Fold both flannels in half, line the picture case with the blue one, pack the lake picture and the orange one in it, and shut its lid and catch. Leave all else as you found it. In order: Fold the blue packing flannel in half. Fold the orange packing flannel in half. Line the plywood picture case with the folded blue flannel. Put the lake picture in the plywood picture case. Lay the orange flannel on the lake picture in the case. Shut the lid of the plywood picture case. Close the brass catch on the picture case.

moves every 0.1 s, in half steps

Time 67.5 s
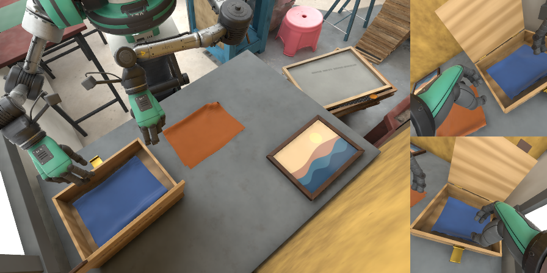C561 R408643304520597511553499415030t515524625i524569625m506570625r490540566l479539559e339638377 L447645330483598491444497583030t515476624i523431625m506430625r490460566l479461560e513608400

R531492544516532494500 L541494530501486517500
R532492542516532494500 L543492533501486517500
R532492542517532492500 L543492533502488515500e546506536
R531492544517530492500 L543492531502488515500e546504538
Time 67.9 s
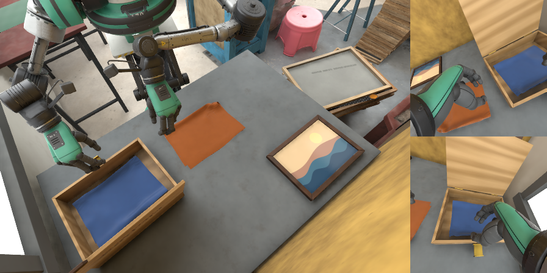C561 R415642314528595517531508405030t515524625i524569625m506570625r490540566l479539559e341640378 L456643337471595489437489577030t515476624i523431625m506430625r490460566l479461560e524611408

R529492543516530494500 L543492531501488517500e543508541
R529492543516532494500 L541494530501488517500e540510544
R531492544516532494500 L541494530503488518500
R531492544516532494500 L543492531503488518500
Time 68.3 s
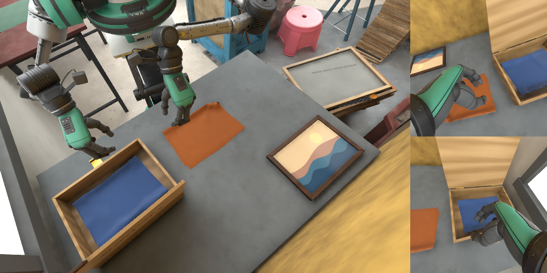C561 R422640324537591520508519402030t515524625i524569625m506570625r490540566l479539559e346643378 L465642343460591487432480570030t515476624i523431625m506430625r490460566l479461560e533613418

R528492541514528494500e521506493 L540494530502488515500
R518496526509518496500e506500493 L524496519
L507498506501498502500
hold
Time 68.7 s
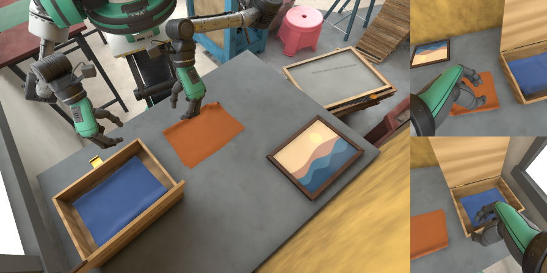C561 R426639330542588521495525403030t515524625i524569625m506570625r490540566l479539559e348644377 L471641347455588486429475566030t515476624i523431625m506430625r490460566l479461560e538614424

L499498498500500500500
hold
hold
R502498501
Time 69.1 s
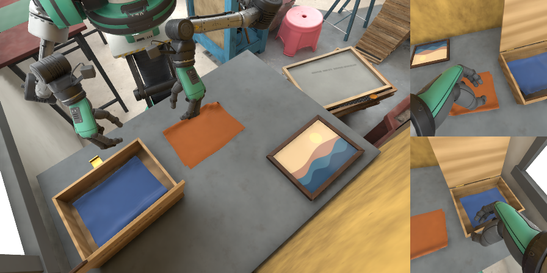C561 R426639329542588521495526403030t515524625i524569625m506570625r490540566l479539559e348644377 L470641347455588486429474566030t515476624i523431625m506430625r490460566l479461560e537614424

R502500501
hold
hold
hold
Lt504498500i501496501
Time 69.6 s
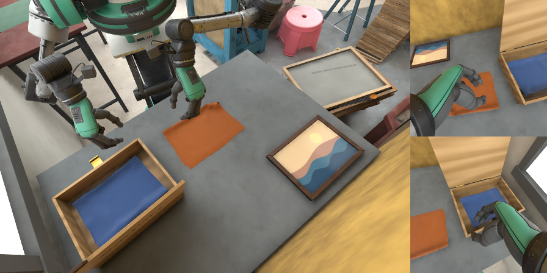C561 R426639329542588521495526403030t515524625i524569625m506570625r490540566l479539559e349644376 L470641347455588486429474566030t515476624i523431625m506430625r490460566l479461560e537614424

Lt527486498i502477500m500486504r500501505l500500501
Lt547466486i503451491m500461503r499493532l500500514
Lt545449469i502443479m499432487r494453553l492479540
Lt519441457i501453473m498438476r494408532l482436536
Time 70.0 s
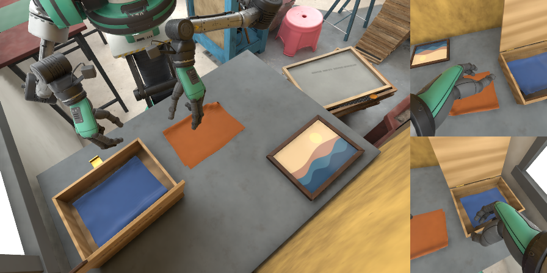C561 R426639329542588521495526403030t515524625i524569625m506570625r490540566l479539559e349644376 L470641347455588486429474566045t569434603i527374612m506373622r488433616l476451592e537614424

Lt494453463i500475481m498461476r494410499l481420508
Lt487474480i500489490r497449481l488442485
Lt490490493i500497496m500494494l498477484
Lt494497499r499492492l501494493
